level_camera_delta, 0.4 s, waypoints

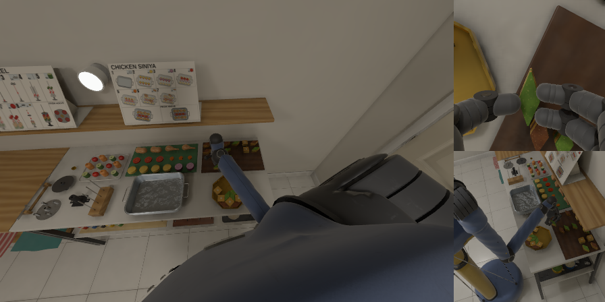R -60 881 564, 0 100 0, -41 0 91, 16, tips 0 -21 159, 15 17 160, -15 17 159. Base. Head -29 52. Camera 949, 0 79 62, 100 0 0

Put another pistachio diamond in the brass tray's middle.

R528500376499502500485t500505497i500497499m500497498 B500500500 E501500
